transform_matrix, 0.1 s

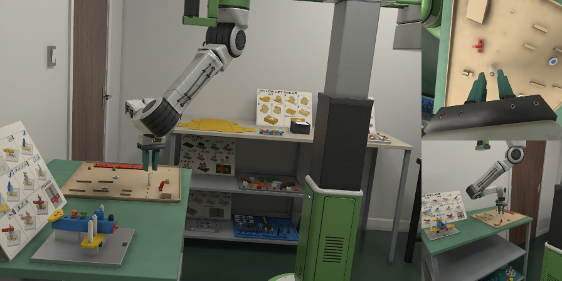R 574 -115 77, 0 0 -100, 84 55 0, 27. Base. Camera 383 1546 528, -2 -98 -20, -100 0 7
matrix: -0.548 0.837 -0.002 0.574 0.837 0.548 0.002 -0.115 0.002 -0.001 -1.000 0.077; gripper: 0.027
base: 0.000 0.000 0.000

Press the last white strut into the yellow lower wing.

matrix: -0.548 0.836 -0.002 0.575 0.836 0.548 0.001 -0.115 0.002 -0.001 -1.000 0.056
